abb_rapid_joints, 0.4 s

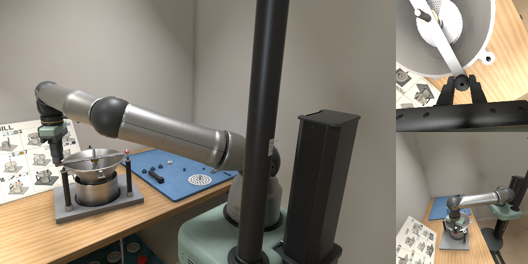R joints -61 71 -78 59 67 90 127, 605 354 201, 0 0 -100, -83 55 0, 26. Torso joints 590. Base. Camera -352 550 567, 72 -63 -29, -65 -76 2
MoveAbsJ [-60.9,70.6,-78.1,59.4,67.4,90.1,126.9], vmax, fine, tool0;
g_MoveTo 25.8;
Set_torso [589.9];
Set_base [0.0,0.0,0.0];

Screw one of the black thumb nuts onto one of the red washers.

MoveAbsJ [-60.7,70.0,-76.8,59.5,66.2,89.4,118.5], vmax, fine, tool0;
g_MoveTo 36.8;
Set_base [0.0,0.1,0.0];
